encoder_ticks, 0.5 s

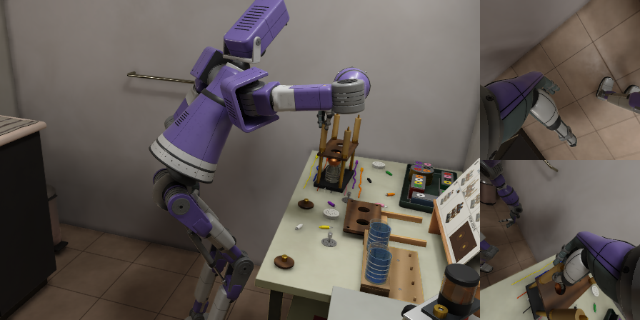R joints 138 58 -104 119 117 -54 -29, 416 -105 1024, -1 -1 -100, 12 99 -1, 16, tips 14 29 125, 24 58 126, 6 63 125, -10 43 56. L joints -4 24 13 63 44 -59 19, 17 366 485, -53 -61 -59, -30 -52 80, 96, tips 15 12 123, 21 -106 124, 4 -106 125, -13 -107 122. Torso joints 408. Base. Camera -553 -1482 1512, 38 85 -37, 92 -39 5
3617,2711,863,3407,3385,1428,1719,16,14,29,125,24,58,126,6,63,125,-10,43,56,1998,2319,2196,2763,2544,1380,2269,96,15,12,123,21,-106,124,4,-106,125,-13,-107,122,408,0,0,2048

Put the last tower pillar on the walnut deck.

3671,2737,797,3500,3184,1505,2064,1,17,47,119,22,48,122,6,54,122,-10,43,56,1999,2318,2196,2762,2544,1380,2270,96,15,12,123,21,-106,124,4,-106,125,-13,-107,122,408,0,0,2048
